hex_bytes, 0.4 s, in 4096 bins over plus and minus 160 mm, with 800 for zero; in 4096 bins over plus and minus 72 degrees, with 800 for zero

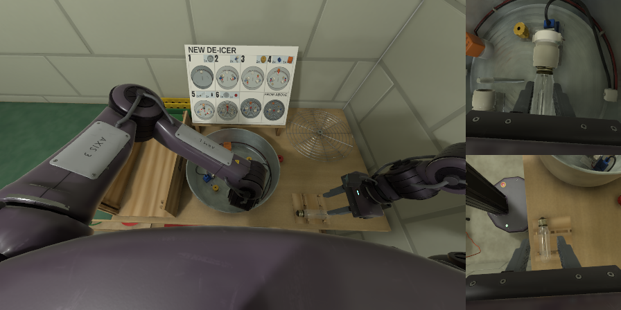R 296 530 144, -37 93 1, 3 0 100, 43. L 33 642 252, 4 86 51, 63 37 -68, 30. Base. Camera 686, 0 86 51, 100 0 0

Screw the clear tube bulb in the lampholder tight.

8008008008008008009CA8008018047EF7FD7FC9E1800800800
